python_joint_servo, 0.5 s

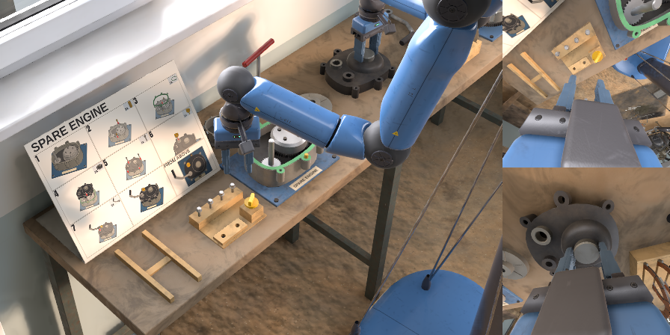R joints 13 20 62 0 -82 -1, 536 -321 63, 0 0 -100, -20 -98 0, 47. L joints 21 6 104 0 -110 -69, 440 356 187, 0 0 -100, -74 -68 0, 38. Torso joints 830. Base. Camera -382 1313 1402, 46 -56 -70, -78 -63 0
right.servo_j([0.229, 0.346, 1.090, 0.004, -1.433, -0.023])
right.gripper.move(0.047)
left.servo_j([0.371, 0.106, 1.809, 0.001, -1.917, -1.199])
left.gripper.move(0.038)
torso.move(0.830)
base.move(0.000, 0.000, 0.000)

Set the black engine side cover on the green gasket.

right.servo_j([0.227, 0.330, 1.180, 0.003, -1.506, -0.021])
right.gripper.move(0.037)
left.servo_j([0.373, 0.104, 1.813, 0.002, -1.918, -1.200])
